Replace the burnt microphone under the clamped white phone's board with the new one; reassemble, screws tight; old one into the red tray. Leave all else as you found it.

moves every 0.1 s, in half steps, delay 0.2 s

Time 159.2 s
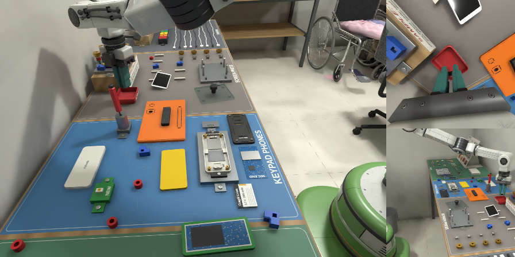C537 R438591431500600500589500455014e498517376

R500530500
R502522501
R500516500500500500510
R500508500500500500509
hold
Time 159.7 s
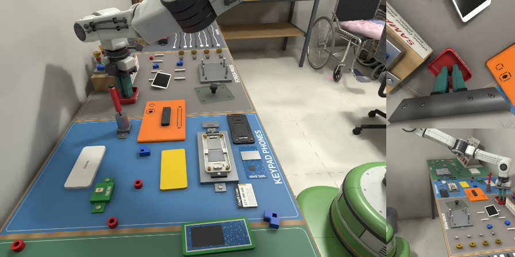C537 R438599431500600500589500455014e499519379

hold
hold
hold
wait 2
R500488500
R500472500
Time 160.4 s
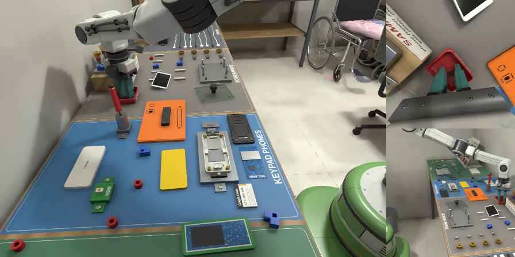C537 R438600431500600500589500455023e499519380

R498450496
R495434489500498500500
R488434469500496500500e487476456
R480446446500492500500e489476450
R470468419500488500500
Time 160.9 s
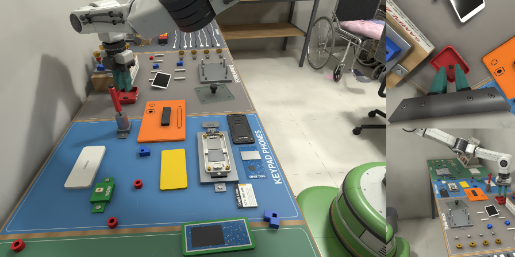C537 R437589430500600500590500456023e497516373

R464484404500486500500
R461492394500486500500
R461492394500486500500
R466492394500486500500
R473494391500486500500e506490448
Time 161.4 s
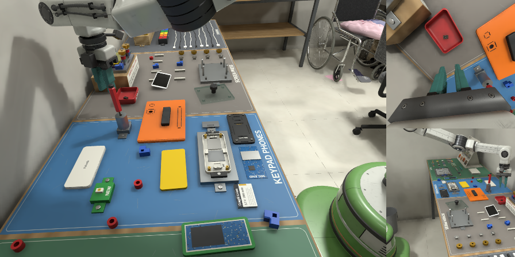C537 R428582407500600500594500466023e497513359

R486496388500484500500e509492440
R496498388500484500500
R510500388500484500500
R523504391498484499500
R535506394498484499500
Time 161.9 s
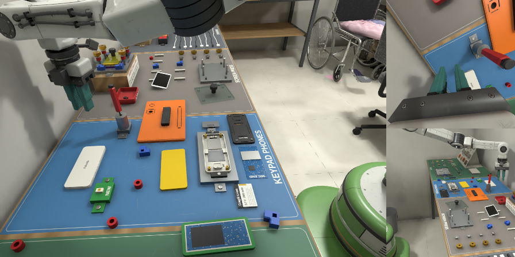C537 R424581378500600500598500479023e501513343

R543506398500484500500e550520418
R552508399500486500500e559520417
R556508403500486500500e564522423
R559508407500486500500e565522431
R558510411500486500500
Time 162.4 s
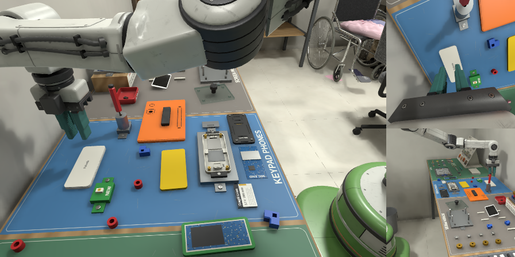C537 R434583350500600500600500493023e515519322

R547516425500488497500
R536522444500492497500
R520526470500496500500
R508524486
R502516497
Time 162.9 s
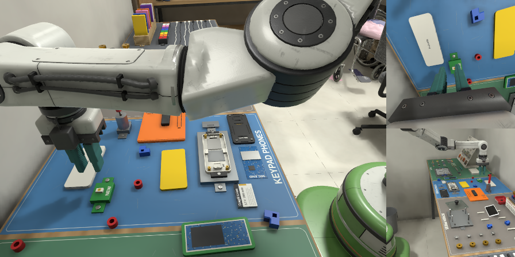C537 R447587331500600500600500503023e528524312

hold
hold
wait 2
R500506500
R500514500
R502526501
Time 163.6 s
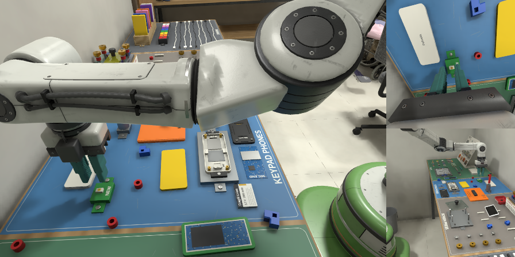C537 R447590330500600500600500503023e528525313

R502530501
R503528500
R501520498
R500510500
R500504500
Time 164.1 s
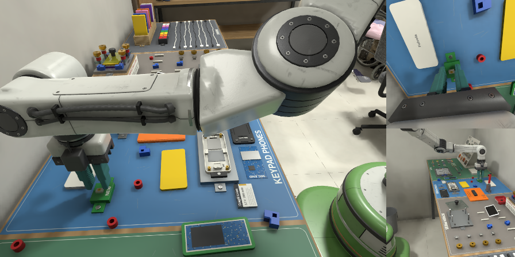C537 R447597330500600500600500503023e528527315

hold
R500498500500500500493
R500498500
hold
hold
R500500500500500500493
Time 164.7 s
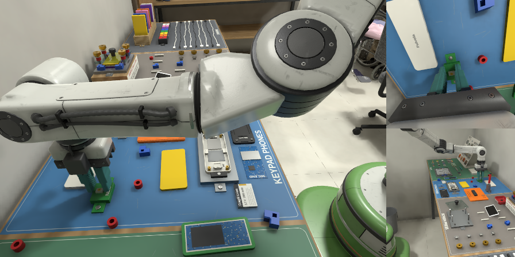C537 R447598330500600500600500503023e528528315

R500500500500500500494
hold
R500498500500500500494
Re498492496
hold
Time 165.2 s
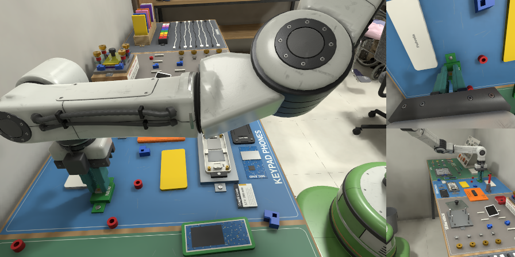C537 R447598330500600500600500503014e528528315

hold
R502500501
hold
hold
R500494500
R502486501
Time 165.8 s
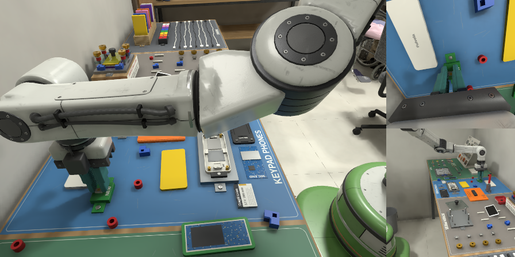C537 R447598330500600500600500503014e528527314

R500472500
R500464500
R500468500
R502478501
R500488500
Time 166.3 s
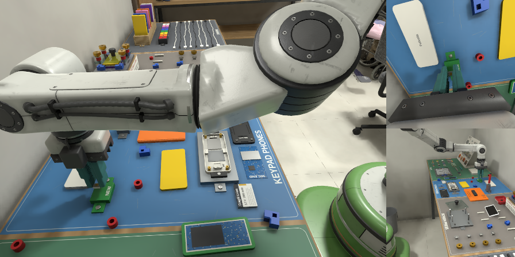C537 R447592330500600500600500503014e528525312

hold
hold
hold
R510500503
R524500508
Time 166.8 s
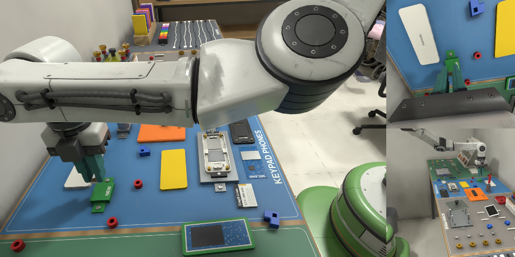C537 R447590330500600500600500503014e528524312

R546500511
R564500517e552522476
R585500523e569528474
R599498528e579532476
R605498530e585534483
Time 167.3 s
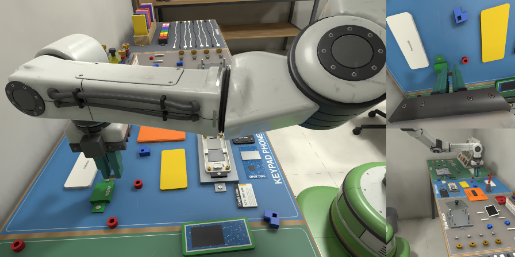C537 R461590334499600500600501503014e540530307

R606500528e584530487
R606500528e583528491
R604500527e584526494
R606500528e582520496
R603500528
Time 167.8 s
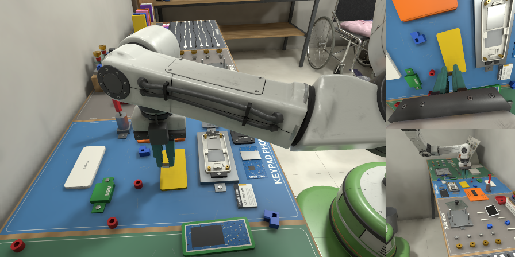C537 R488590341499600500600501503014e563538304

R593502526
R577506520
R551518512
R528530506
R510532503
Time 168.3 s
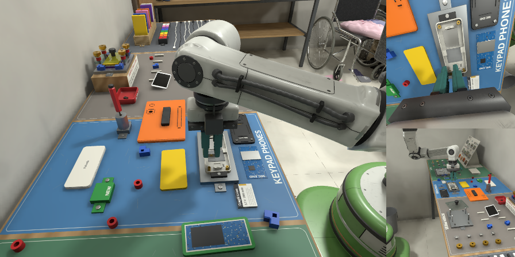C537 R509592347499600500600501503014e581541304

R503526500
R500514500
hold
hold
R500504500
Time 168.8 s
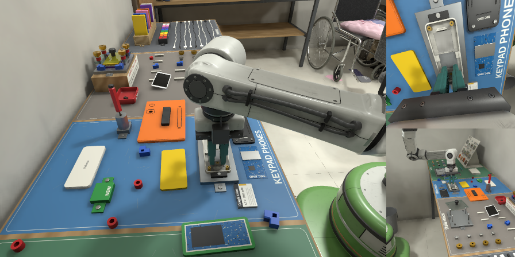C537 R511597347500600500600500503014e583542306

R500508500
R500508500
hold
hold
R500502500
R500498500
R500500500
R502504501
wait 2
R502500501
R502498501
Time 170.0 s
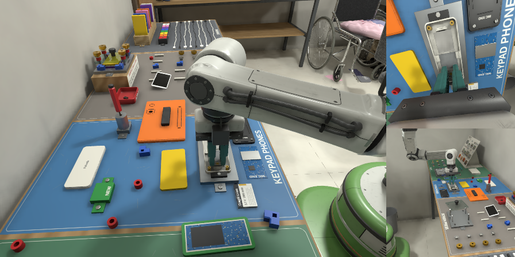C537 R511598347500600500600500503014e583542306

R502500501
R500504500
hold
hold
hold
R500502500500500500510e496496495
R500500500500500500509
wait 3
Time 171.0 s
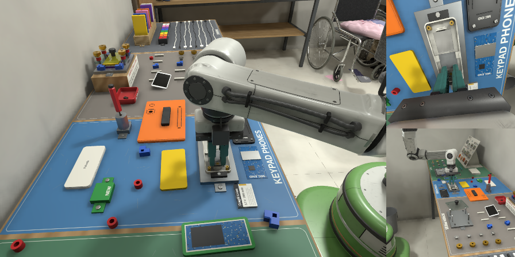C537 R511598347500600500600500503021e583542305

hold
R500498500
R500490500
R502478501500500500533
R511464505
R523456509
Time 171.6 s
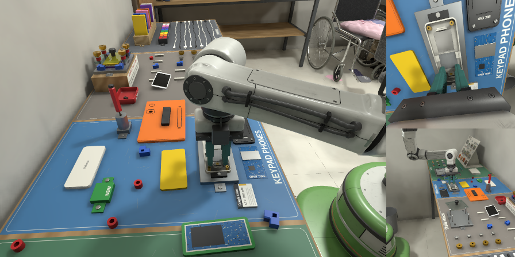C537 R511596347500600500600500503023e582541305

R547466520
R569484528
R577498534
R572502530
R551506522
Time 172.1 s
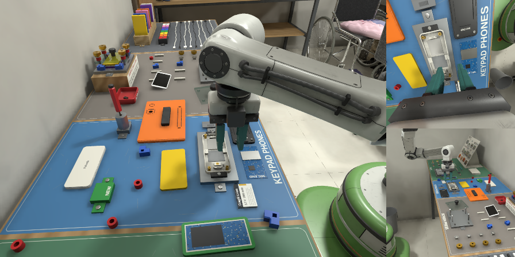C537 R522589351499600500600501503043e591540304

R531510512
R512508507
hold
hold
hold
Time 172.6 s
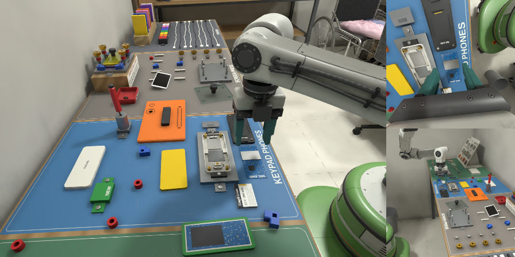C537 R531591356500600500600500503056e597539305

R501510498
R501522498
R500536500
R502542501
R500538500
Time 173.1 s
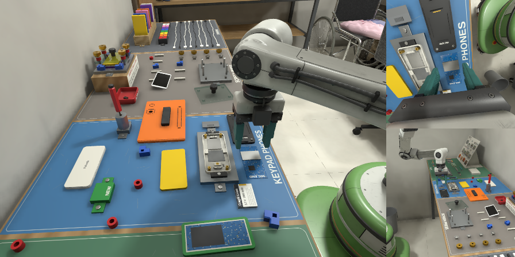C537 R531595356500600500600500503056e598540305

R500528500
R500514500
hold
hold
R500500500500500500460
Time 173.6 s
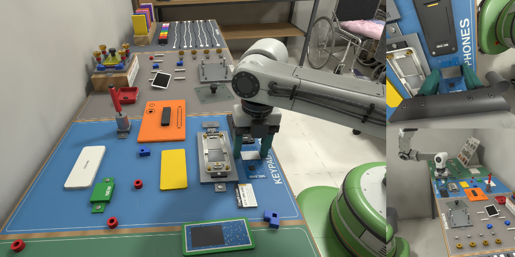C537 R531601356500600500600500503056e598540306

R500500500500500500460
R500500500500500500460
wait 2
R500498500500500500460
R500500500500500500460
R500500500500500500490
R500500500500500500490
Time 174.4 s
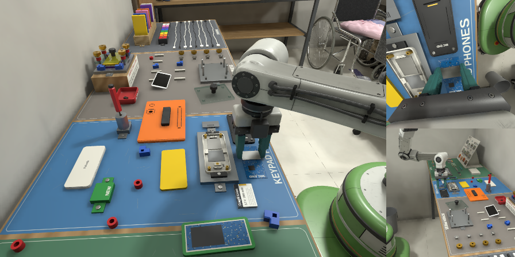C537 R531601356500600500600500503044e598540306

R500500500500500500490
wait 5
R500490500
R501476498
R500458500
R500446500
R500452500
R500466500
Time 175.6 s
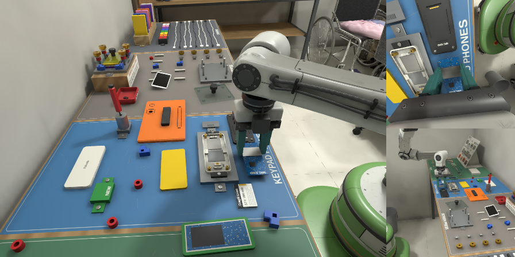C537 R531595355500600500600500503044e598539305

R502482501
hold
hold
hold
R488500503
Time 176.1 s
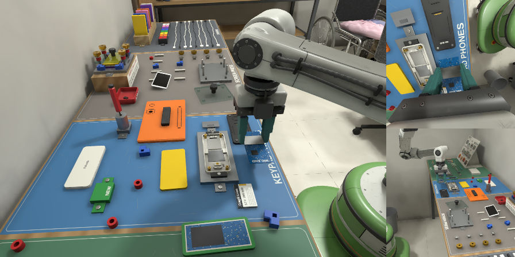C537 R532589355500600500600500503044e597539304

R475500507e468506499
R456500513e435498490
R438500517e416500493
R424500519e406504503
R423502520e407498501
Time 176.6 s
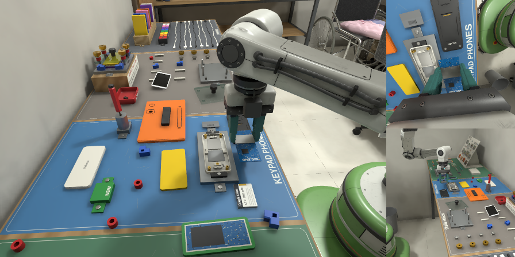C537 R523589358500600500600500503044e585540303

R441510516e430494501
R463518510
R483522503
R494522501
R500514500
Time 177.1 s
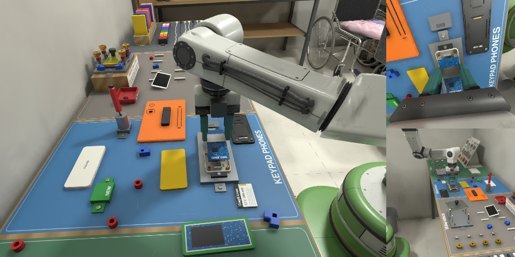C537 R510592361500600500600500503044e571540305

hold
hold
R500504500
R500508500
R500514500
R500514500500498500500
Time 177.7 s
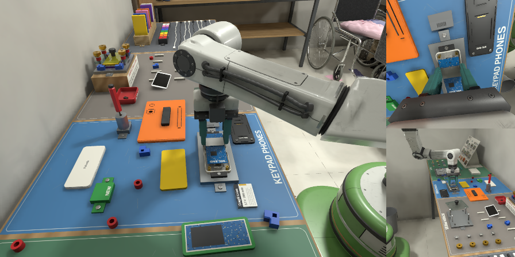C537 R510595361500600500600500503044e571541305

R501510498
hold
R500506500500500500500
hold
hold
R500510500
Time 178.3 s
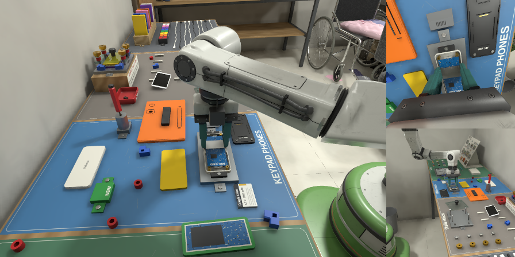C537 R510597361500600500600500504044e571541306

R500514500
R500518500
R500520500
R500520500
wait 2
R500510500
R500502500500500500512
R500500500
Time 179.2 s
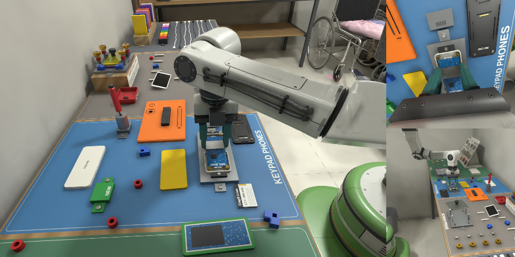C537 R510597361500600500600500504044e572541306

hold
hold
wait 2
R500498500
R500490500
R502480501500500500513
